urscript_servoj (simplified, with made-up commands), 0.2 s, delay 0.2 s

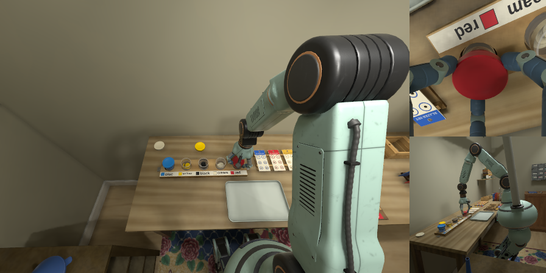R joints 2 28 121 0 23 -32, 396 -12 61, 0 0 -100, 86 50 0, 52, tips 0 -32 146, 32 17 146, -30 17 146. Torso joints 271. Base. Camera 48 201 734, 61 -7 -79, -12 -99 0
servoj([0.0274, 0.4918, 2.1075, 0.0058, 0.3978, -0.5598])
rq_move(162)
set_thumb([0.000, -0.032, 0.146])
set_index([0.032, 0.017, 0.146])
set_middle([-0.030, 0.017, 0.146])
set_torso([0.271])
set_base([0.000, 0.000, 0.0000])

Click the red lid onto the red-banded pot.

servoj([0.0275, 0.4951, 2.1079, 0.0063, 0.3938, -0.5604])
rq_move(136)
set_thumb([0.000, -0.041, 0.146])
set_index([0.038, 0.022, 0.146])
set_middle([-0.036, 0.021, 0.146])
